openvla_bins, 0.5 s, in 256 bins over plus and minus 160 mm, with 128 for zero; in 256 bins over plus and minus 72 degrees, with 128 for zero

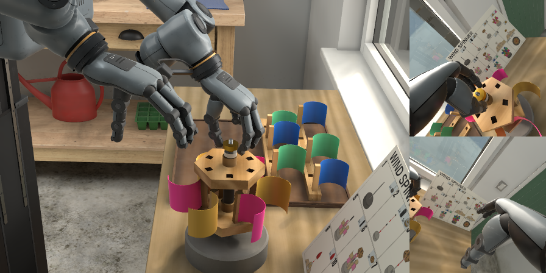R -78 -6 937, 19 90 40, 94 -4 -35, 96, tips 17 -13 122, 29 106 123, 6 107 125, -18 107 121. L 50 12 1180, 0 89 46, -91 -19 37, 32, tips 17 -22 123, 26 -70 125, 6 -72 124, -13 -40 66. Base. Camera 812, 2 -88 -47

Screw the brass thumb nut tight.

128 128 128 128 128 128 255 128 128 128 128 128 128 128 128 128 128 128 128 128 128 128 128 114 120 68 128 130 128 128 132 128 128 133 128 128 128 128 128 128 128
